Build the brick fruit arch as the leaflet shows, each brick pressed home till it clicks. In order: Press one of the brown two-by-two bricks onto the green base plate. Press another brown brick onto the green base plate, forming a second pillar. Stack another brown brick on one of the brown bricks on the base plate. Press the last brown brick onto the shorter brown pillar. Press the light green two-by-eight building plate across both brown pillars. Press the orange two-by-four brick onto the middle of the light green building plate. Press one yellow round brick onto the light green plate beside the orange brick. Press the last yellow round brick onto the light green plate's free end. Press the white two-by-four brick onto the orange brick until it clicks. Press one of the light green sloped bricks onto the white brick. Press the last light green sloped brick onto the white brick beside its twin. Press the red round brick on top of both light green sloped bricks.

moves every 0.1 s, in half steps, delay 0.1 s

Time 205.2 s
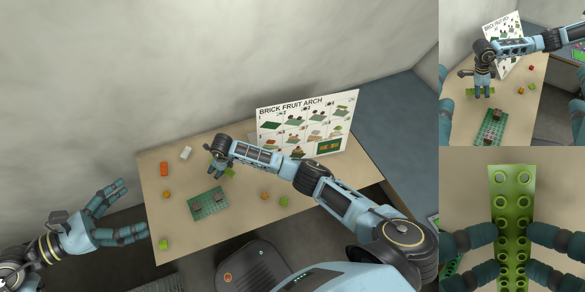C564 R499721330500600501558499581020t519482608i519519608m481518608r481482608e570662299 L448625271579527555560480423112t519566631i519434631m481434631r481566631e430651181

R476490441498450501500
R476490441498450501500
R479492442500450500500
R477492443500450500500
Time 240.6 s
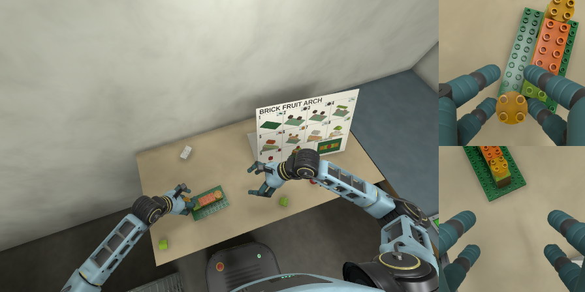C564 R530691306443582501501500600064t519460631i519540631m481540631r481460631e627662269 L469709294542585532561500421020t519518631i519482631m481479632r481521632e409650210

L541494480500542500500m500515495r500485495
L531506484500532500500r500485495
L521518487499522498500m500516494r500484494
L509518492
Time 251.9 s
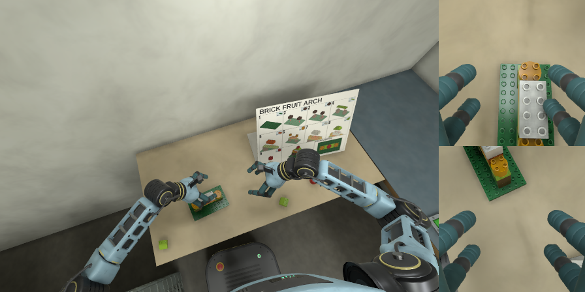C564 R530691306443582501501500600064t519460631i519540631m481540631r481460631e627662269 L484702304557578527543500410064t519540631i519460631m481460631r481540631e415658221

L494510511
L497516503
L500522500
L504530505
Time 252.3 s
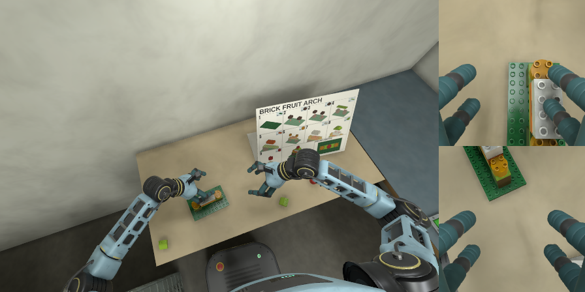C564 R530691306443582501501500600064t519460631i519540631m481540631r481460631e627662269 L482704306557578527543500410064t519540631i519460631m481460631r481540631e416658223

L507538508
L508540509
hold
L504532505r500497503
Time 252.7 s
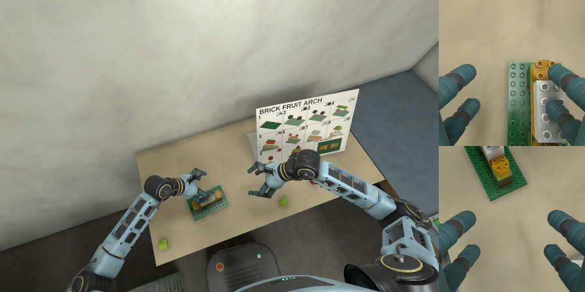C564 R530691305443582501501500600064t519460631i519540631m481540631r481460631e626662269 L483705307557578526543498410064t519540631i519460631m481460631r481542629e418659224

L504528502
L502516496r500496504
L499500490r500495504
L499488490r500495504
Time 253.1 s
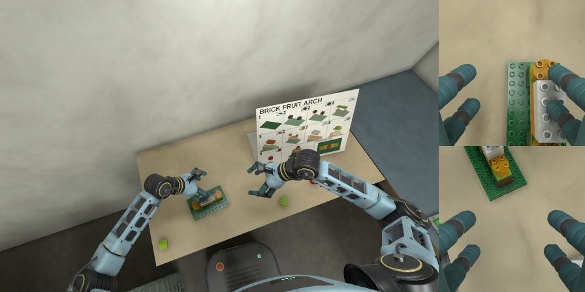C564 R530691305443582501501500600064t519460631i519540631m481540631r481460631e626662269 L483705307558578524543497410064t519540631i519460631m481460631r481542630e418659225

L498480491
L499480493
Lr500497501
Lr500501499
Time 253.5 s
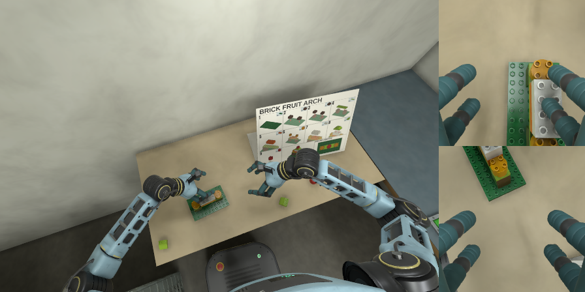C564 R530691306443582501501500600064t519460631i519540631m481540631r481460631e627662269 L482703306557578527543500410064t519540631i519460631m481460631r481538633e416658223

Lr500502498
hold
hold
L499488498498498501500t500508500i500492500m500492500r500509499
L498476494498492504500r500509500
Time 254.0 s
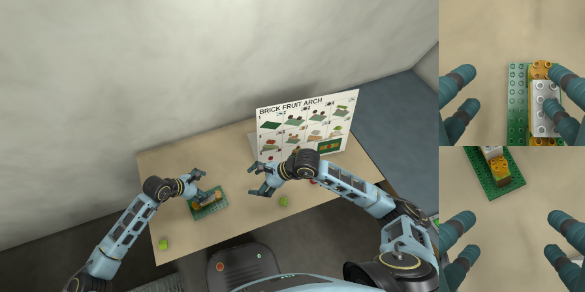C564 R530691306443582501501500600064t519460631i519540631m481540631r481460631e627662269 L482702306556578527543501410064t519540631i519460631m481460631r481539631e416658223

L488478484497482508500
L478490469494474511500m500496500
L465504456490466516500
L460514447487460516500
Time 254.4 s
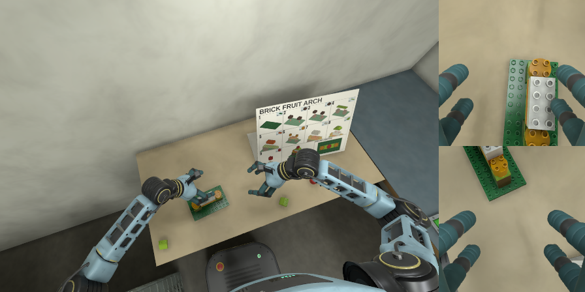C564 R530691306443582501501500600064t519460631i519540631m481540631r481460631e627662269 L481700304551580530550501413079t519547631i519453631m481453631r481548631e414656221

L456520446486458517500
L455524444485456516500
L455524444483456517500
L455524444482456516500
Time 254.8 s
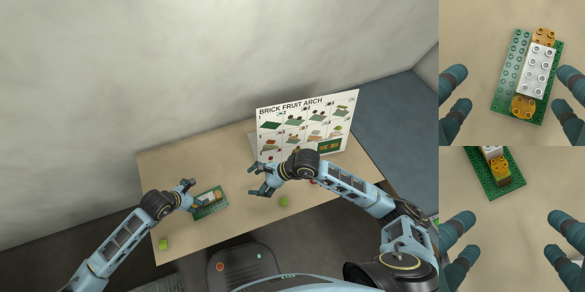C564 R530691306443582501501500600064t519460631i519540631m481540631r481460631e627662269 L473703296536587534569500427079t519548631i519453631m481452631r481548631e410652214

L453524445482456516500
L453526445481458514500
L453526445479458513500
L453526445479456510500
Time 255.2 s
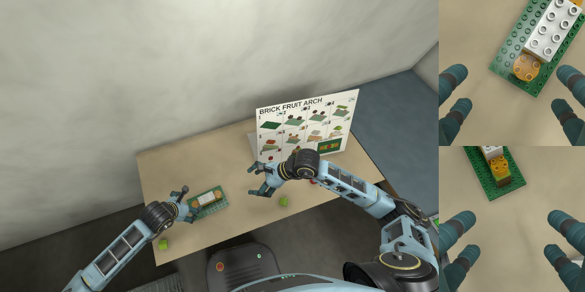C564 R530691306443582501501500600064t519460631i519540631m481540631r481460631e627662269 L465707287520593532585500447079t519548631i519453631m481452631r481548631e408649209

L450526445479456510500
L450526445478456508500
L450526445477456507500
L449526444477456507500
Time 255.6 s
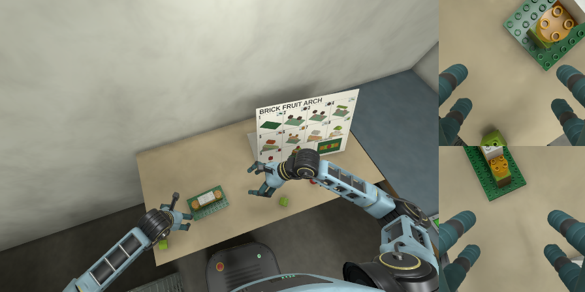C564 R530691306443582501501500600064t519460631i519540631m481540631r481460631e627662269 L457712278508597524595500469079t519548631i519453631m481452631r481548631e407645205

L449526444475456505500
L448526442477458504500
L449528444477458501500
L451528447479460500500
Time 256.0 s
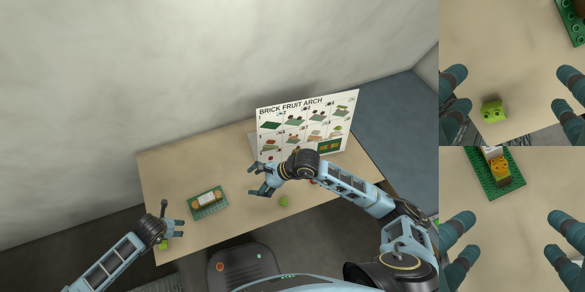C564 R530691306443582501501500600064t519460631i519540631m481540631r481460631e627662269 L447717268500599511600500497079t519548631i519453631m481452631r481548631e405640201

L461528457482468500500
L472526471486476499500
L486518483
hold
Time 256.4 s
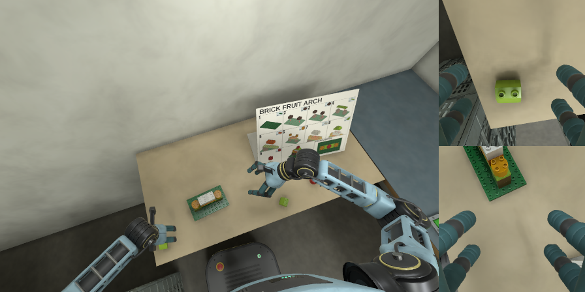C564 R530691306443582501501500600064t519460631i519540631m481540631r481460631e627662269 L441721261500600501599500513079t519548631i519453631m481452631r481548631e405638199

hold
hold
L502518493t500494500i500506500m500506500r500495500
L504536489501500502500t500488500i500512500m500512500r500489500
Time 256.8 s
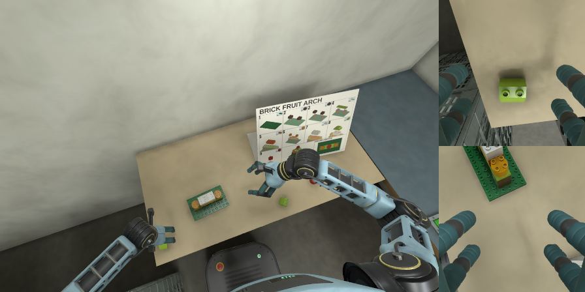C564 R530691306443582501501500600064t519460631i519540631m481540631r481460631e627662269 L440722260500600500599500516079t519548631i519453631m481452631r481548631e405638199

L504542489m500512500r500489500
L502534490t500488500i500512500m500512500r500489500
L502520496t500488500i500512500m500512500r500488500
Lt500488500i500512500m500512500r500488500
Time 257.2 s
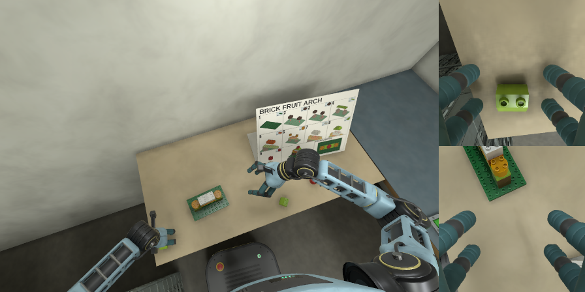C564 R530691306443582501501500600064t519460631i519540631m481540631r481460631e627662269 L441729259500600500599500516050t519532631i519467631m481466631r481535631e406641199

Lt500488500i500512500m500512500r500488500
Lt500494500i500512500m500512500r500487500
Lt500494500i500506500m500506500r500494500
L502496499t500496500i500505500m500505500r500494500
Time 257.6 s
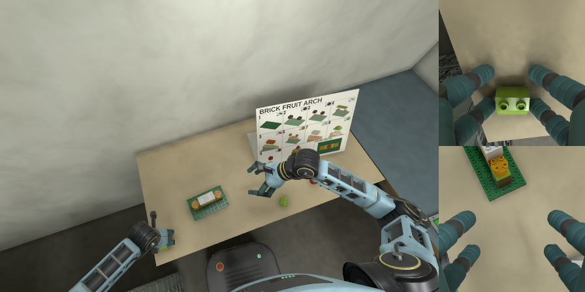C564 R530691306443582501501500600064t519460631i519540631m481540631r481460631e627662269 L441729259500600500599500516028t519522631i519478631m481478631r481523632e406642199

L503482500t500497499i500503498m500504498r500495498
L505466503500498500500t500494497i500510496m500511496r500489496
L513456510500490500500t500492496i500514494m500516494r500484494
L523454517500480500500i500511496
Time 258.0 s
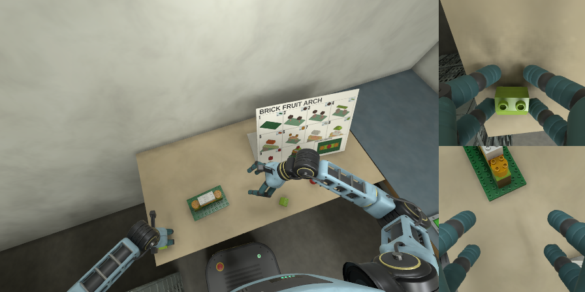C564 R530691306443582501501500600064t519460631i519540631m481540631r481460631e627662269 L441726259500600500599500517016t519516630i519485629m481479631r481522631e405641199

L531458524500468500500t500495498i500509497m500517494r500483494
L535460528500458500500t500498500i500504499
L535462528500452500500i500501500m500516495r500485495
L538464528500450500500t500502501i500498501m500514496r500486496
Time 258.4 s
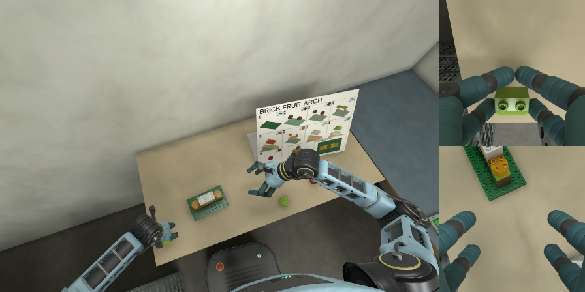C564 R530691306443582501501500600064t519460631i519540631m481540631r481460631e627662269 L446719263500600500594500534000t519510627i519495626m481479631r481521631e406642201

L538464528500450500500t500508503i500487505m500504500r500496500
L538466528500450500500
L538466528500450500500m500505500r500494500
L538466528500448500500t500502501m500506499
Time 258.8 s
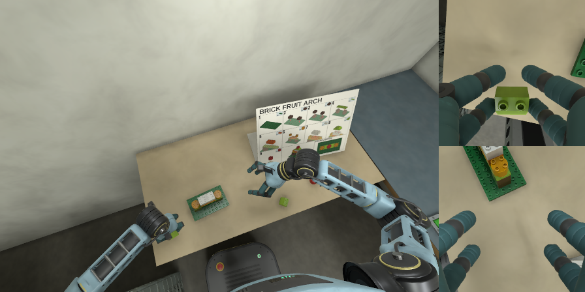C564 R530691306443582501501500600064t519460631i519540631m481540631r481460631e627662269 L452713268500600500580500559016t519517630i519485630m481478632r481522632e408648205

L539466527500448500500m500507499r500492499
L539466527500450500500m500508498e530546538
L540468529500450500500m500509498r500491498
L540470529500450500500
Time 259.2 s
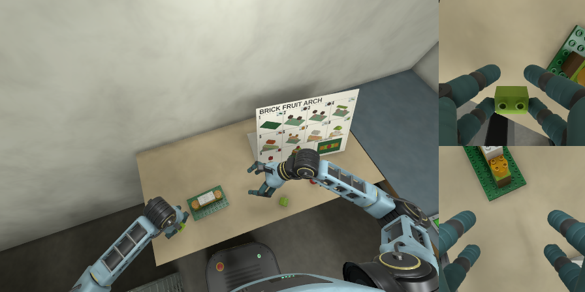C564 R530691306443582501501500600064t519460631i519540631m481540631r481460631e627662269 L458708273500600500560500580020t519518631i519482631m481478632r481522633e412655211

L542472530500450500500m500510498r500490497
L543474529501450502500m500511497e524516553
L545476530501450502500r500489496e517500559
L543478532501450502500m500512497r500488496e511488562
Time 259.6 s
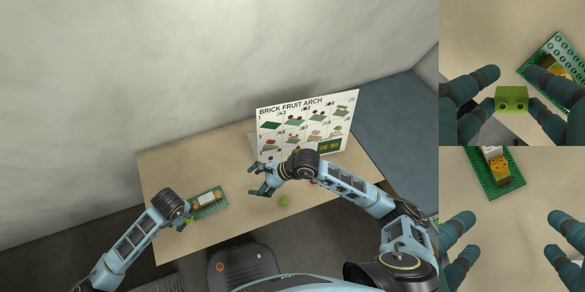C564 R530691306443582501501500600064t519460631i519540631m481540631r481460631e627662269 L464704278499600500535501594020t519518631i519482631m481478632r481522632e417661218

L543482534502450499500m500513496e515490561
L541486536502448499500r500487496e520492560
L544490536502448499500m500514495r500487495e523494557
L545494537500450500500m500515495r500486495e526494557
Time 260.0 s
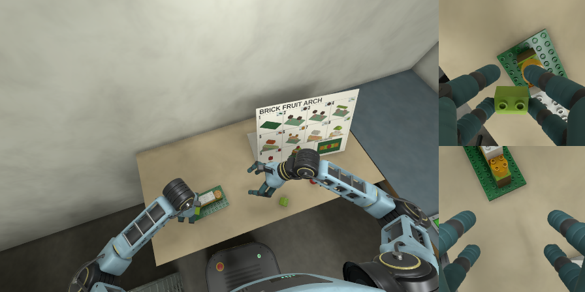C564 R530691306443582501501500600064t519460631i519540631m481540631r481460631e627662269 L471701284499600500506500600020t519518631i519482631m481478632r481521632e420660229

L544498539500450500500e527492556
L544500539500450500500m500515495r500485495e533498551
L543502537502452499500m500516494e532498546
L540506534502454499500r500484494e530496540
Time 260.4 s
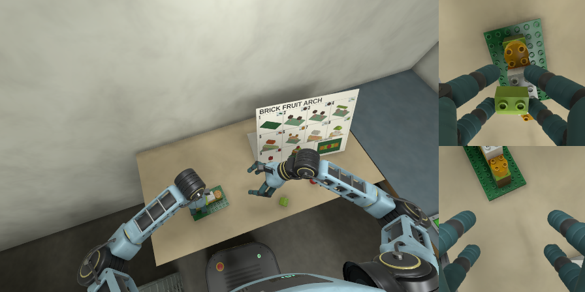C564 R530691306443582501501500600064t519460631i519540631m481540631r481460631e627662269 L479701291499600499478501597020t519518631i519482631m481479632r481521632e424659238

L529516525502464499500m500517494r500483494e522498529
L519524516502476499500m500517494
L508520506m500518493r500482493
L503512500
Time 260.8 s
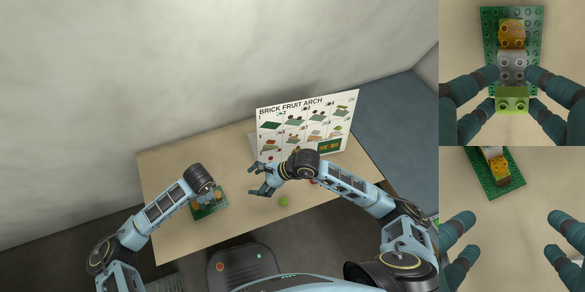C564 R530691306443582501501500600064t519460631i519540631m481540631r481460631e627662269 L483703295500600499459500591020t519518631i519482631m481479632r481521632e428659243

Lm500519493r500481493
Lr500480493
Lm500520493
Lr500479492
Lm500521492
L500500497500498500500r500478492
L500504497m500522492
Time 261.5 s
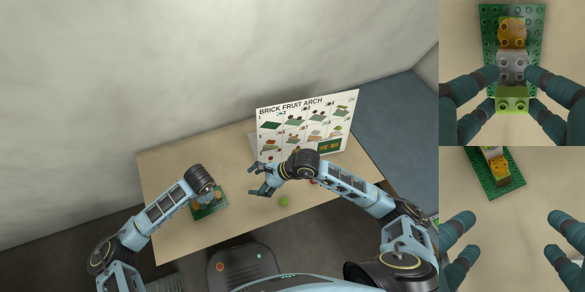C564 R530691306443582501501500600064t519460631i519540631m481540631r481460631e627662269 L484704295500600500458500591020t519518631i519482631m481479632r481521632e429659243

L500508497r500477491
L500510497
L499512498m500523491r500476491
L499514498
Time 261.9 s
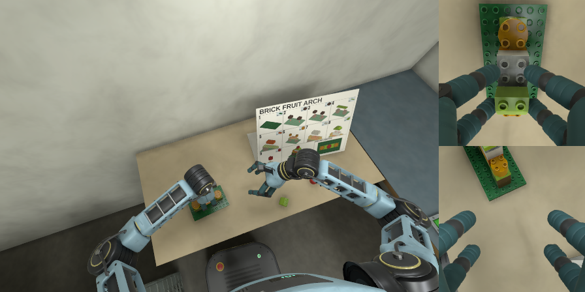C564 R530691306443582501501500600064t519460631i519540631m481540631r481460631e627662269 L484706295500600500458500591020t519518631i519482631m481479632r481521632e429659243

L499518498m500524490r500475490
L499518498
L499516498m500525490r500474490
hold
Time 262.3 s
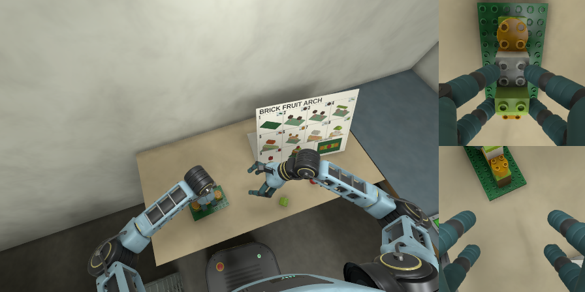C564 R530691306443582501501500600064t519460631i519540631m481540631r481460631e627662269 L484707295500600500458500591020t519518631i519482631m481479631r481521631e429660242

Lr500473489
Lm500526490
Lr500472489
Lt500507500i500493500m500520492r500479491
L499504498t500519500i500481500m500507496r500491495
L497500497t500521500i500479500m500501497r500498497
L499498496m500497498r500501498
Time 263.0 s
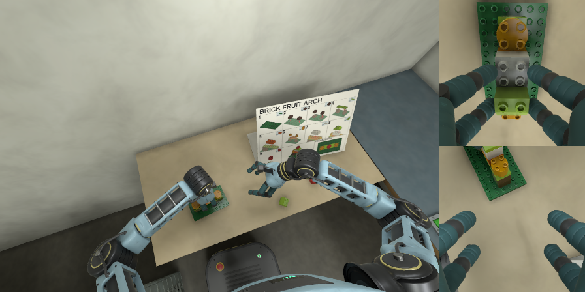C564 R530691306443582501501500600064t519460631i519540631m481540631r481460631e626662269 L484707295501600500458500591032t519525631i519477631m481479631r481521631e429660242

L499496496500500503500m500495499r500505499
L499492496m500492500r500508500
L500486497m500488501r500511501
L500470497m500487502r500513502
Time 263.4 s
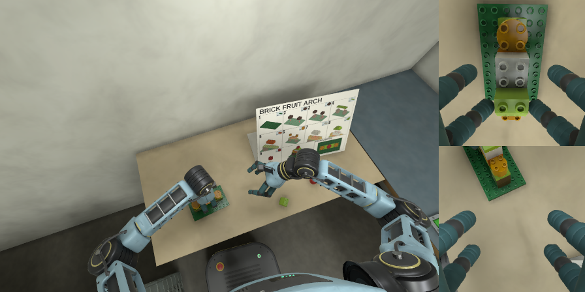C564 R530691306443582501501500600064t519460631i519540631m481540631r481460631e627662269 L484707295500600500458500591063t519540631i519461631m481474629r481525629e429660243

L502454496m500489501r500511501
L508452472m500493501r500508501e484478506
L512464447e479480497
L515482437e480488489
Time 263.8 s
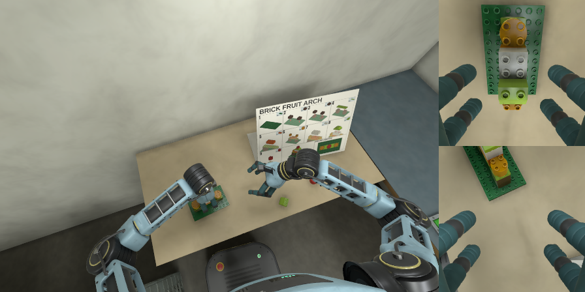C564 R530691306443582501501500600064t519460631i519540631m481540631r481460631e627662269 L484701294500600500458500591064t519540631i519460631m481462631r481538631e428658244

L512496447
L508506467
L504512483
L502518493
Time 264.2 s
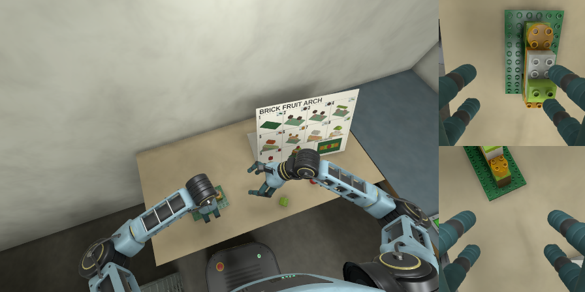C564 R530691306443582501501500600064t519460631i519540631m481540631r481460631e627662269 L486699286499600500458499591064t519540631i519460631m481460631r481539631e425657242

L500524494
L502528493
L502530490
L502526490
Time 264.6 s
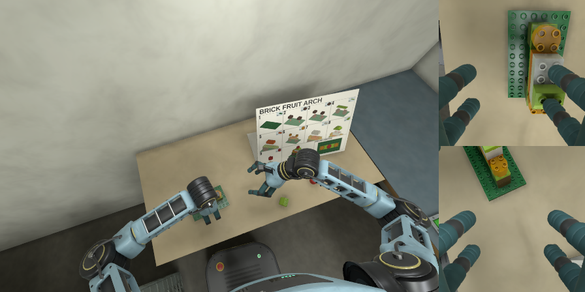C564 R530691306443582501501500600064t519460631i519540631m481540631r481460631e627662269 L486703285499600500458500591064t519540631i519460631m481460631r481540631e425658241

L500524494
hold
Lr500497502
L497508500r500497503
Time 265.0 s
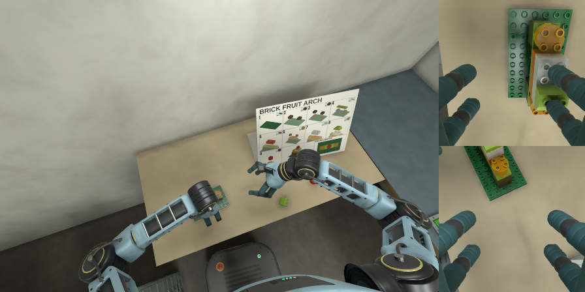C564 R530691306443582501501500600064t519460631i519540631m481540631r481460631e626662269 L487704285499600503457497590064t519540631i519460631m481460631r481542629e425658240

L496494501r500497503
L497482503r500496503
L497476503r500497503
L497478500
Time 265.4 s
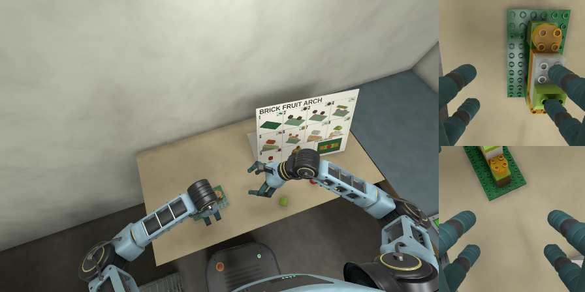C564 R530691306443582501501500600064t519460631i519540631m481540631r481460631e626662269 L487703285499600502458498591064t519540631i519460631m481460631r481540631e425658240

Lr500499500
Lr500501499
hold
hold
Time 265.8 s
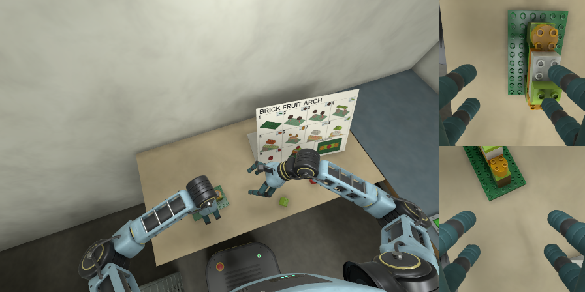C564 R530691306443582501501500600064t519460631i519540631m481540631r481460631e627662269 L486700285499600500458500591064t519540631i519460631m481460631r481538632e425657241

R510504497500502500500t500494500i500506500m500506500r500494500 L489494502498506501500r500501499
R522510492500506500500t500492500i500508500m500508500r500492500 L477490507498514504500
R545528485500514500500 L458482512497526508500
R561548479500520500500 L445480516496536511500e477460507
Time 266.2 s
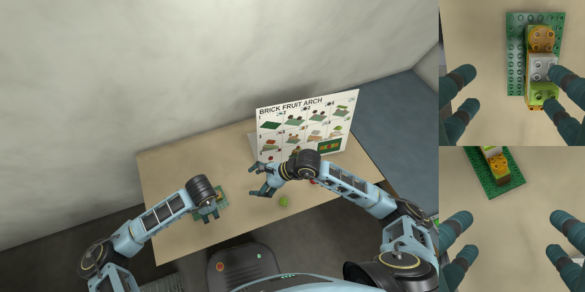C564 R531692306443582502503500600071t519456631i519543631m481544631r481456631e628661268 L485699286499600499460500592064t519540631i519460631m481460631r481540631e425656241

R577564476500526500500 L436476521496542514500e471448509
R584574472500528500500 L432474522497546515500e471446506
R589578471500530500500 L430474523499548517500
R590578470500530500500 L429474522499548517500
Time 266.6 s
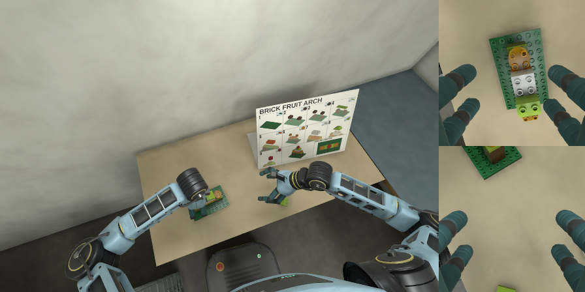C564 R544702302443582510518500598079t519452631i519547631m481548631r481452631e642652255 L474695290490600499485500599064t519540631i519460631m481460631r481540631e419647242

R586576471500528500500 L429474522500548518500
R580570473500526500500 L430474523502548517500
R561560479500520500500 L430476523502548517500
R541546486502514499500 L432476522503548516500
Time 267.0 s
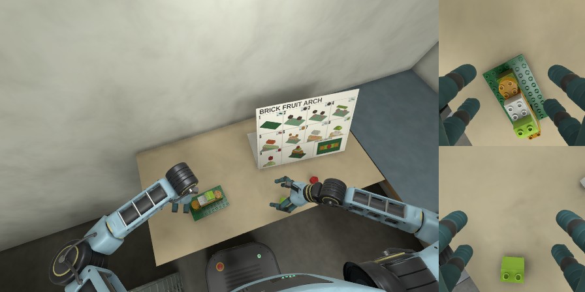C564 R557714299445581518532500595079t519452631i519548631m481548631r481452631e648642251 L463692293482598502509500600064t519540631i519460631m481460631r481540631e416643241

R522530492 L432476519504548517500
L432474519506548516500
L432474519507550518500
R500500497 L432474519509550516500
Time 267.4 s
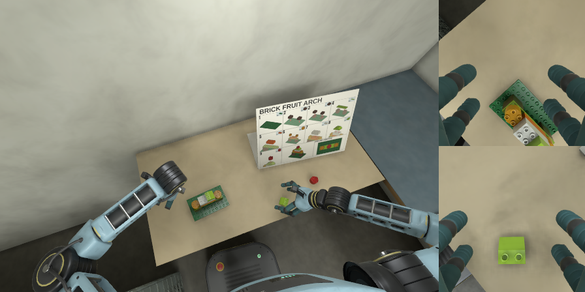C564 R562720297446581522537500593079t519452631i519548631m481548631r481452631e649639250 L452688297475596509535500593064t519540631i519460631m481460631r481540631e412638237

L431476518510548515500
L432474516510548515500
L434476515512548514500
L432476516512548514500
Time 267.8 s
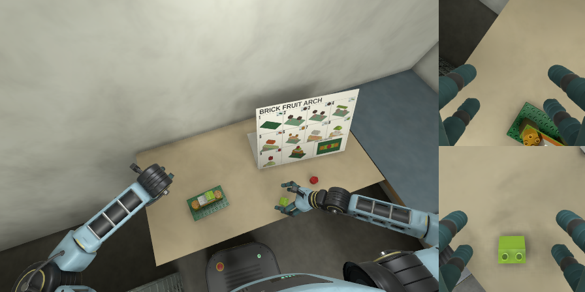C564 R562720297447582522538500593079t519452631i519548631m481548631r481452631e649639250 L441684301471593522560500580064t519540631i519460631m481460631r481540631e408634230

L434476515512548511500
L432474516513550510500
L432474516515550511500
L432474513516548510500
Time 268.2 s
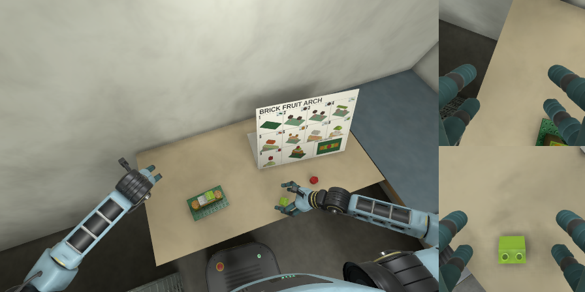C564 R562720297447582522538500593079t519452631i519548631m481548631r481452631e649639250 L430680304473590536580500560064t519540631i519460631m481460631r481540631e404630219

L434476512515548508500
L437478512515546505500
L447480509512538505500
L458484507511528504500
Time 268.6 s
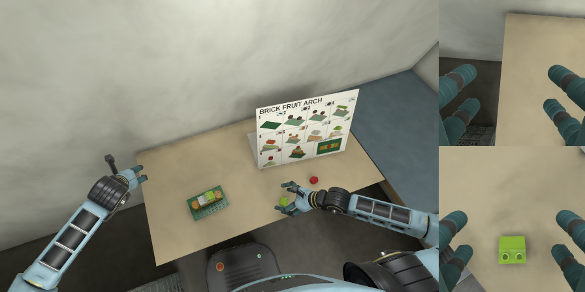C564 R562720297447582522538500593079t519452631i519548631m481548631r481452631e649639250 L419676307481585549593500536064t519540631i519460631m481460631r481540631e402625208

L474488504507518502500
hold
hold
hold
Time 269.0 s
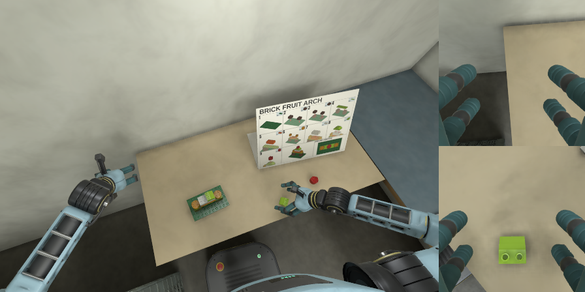C564 R562720297447582522538500593079t519452631i519548631m481548631r481452631e649639250 L413674308487582555597500524064t519540631i519460631m481460631r481540631e402624204

hold
R500518497t500505500i500494500m500494500r500505500
R499536498t500511500i500488500m500488500r500512500
R499542498t500511500i500488500m500488500
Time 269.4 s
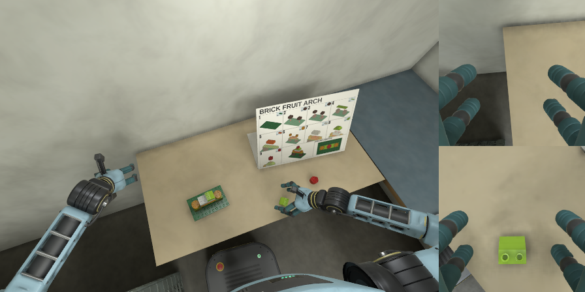C564 R562722297447582522538500593071t519457631i519544631m481544631r481456631e649642249 L413674308487582555597500524064t519540631i519460631m481460631r481540631e402624203

R499534498497500500500t500511500i500488500m500488500r500511500
R500520497t500512500i500488500m500488500r500512500
Rt500512500i500488500m500488500r500512500
Rt500512500i500488500m500488500r500512500
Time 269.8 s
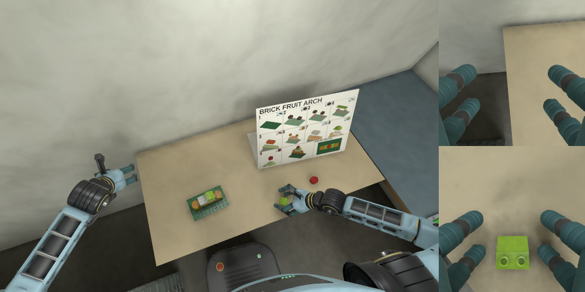C564 R562727297447582521537501593047t519469631i519532631m481532631r481468631e647646248 L413674308487582555597500524064t519540631i519460631m481460631r481540631e402624203

Rt500511500i500488500m500488500r500512500
Rt500507498i500490498m500490498r500510498
R502496499t500504500i500496500m500496500r500505500
R499484498t500507497i500490496m500489496r500512496
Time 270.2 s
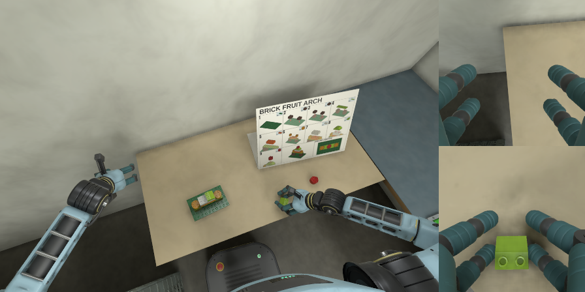C564 R562727297447582521538501593022t519481631i519519631m481522631r481478631e647646248 L413674308487582555597500524064t519540631i519460631m481460631r481540631e402624203

R493468498t500513495i500481492m500478491r500523491
R469450498501494502500t500515493i500477489m500473488r500527488
R444442496501488502500t500508497i500487494m500477491r500523491
R414436495501480502500t500490504i500513506m500497500r500503500
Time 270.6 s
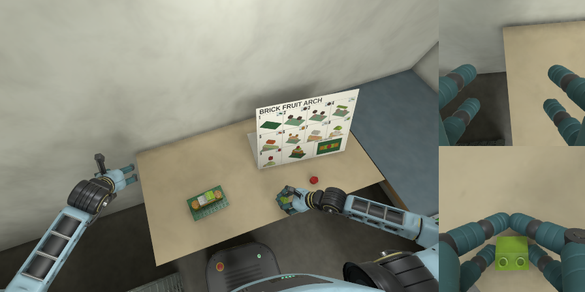C564 R559721297446582520536501593000t519492626i519504625m481521631r481479631e648644248 L413674308487582555597500524064t519540631i519460631m481460631r481540631e402624203

R395436495500474500500t500490505r500504500
R384436494500472500500m500496501
R380438495500470500500m500494500r500506500
R379438494500468500500m500493499r500507499
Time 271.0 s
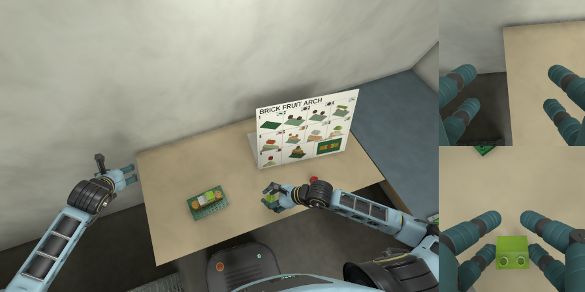C564 R540710296444582512521501598018t519482631i519517631m481522632r481478632e638659254 L413674308487582555597500524064t519540631i519460631m481460631r481540631e402624203

R377438492501468502500m500492498
R380438492501468502500m500492498r500508498e387562568
R380436492501468502500m500491498r500509498
R380438492500468500500m500490497r500510497
